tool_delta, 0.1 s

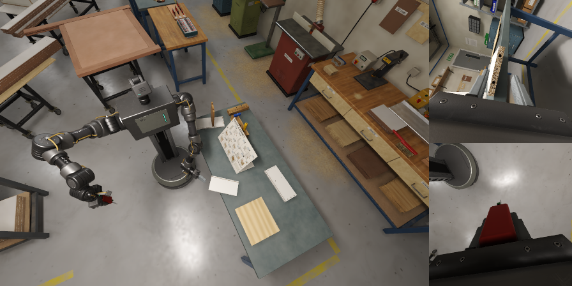R -591 1080 202, 0 100 1, 31 1 -95, 42. L -33 1571 466, 82 7 -56, -9 100 0, 45. Base. Camera 1575, 3 88 48, 100 -4 0

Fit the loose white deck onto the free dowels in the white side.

R500499499500500500490 L490496510508496506500 B500500500
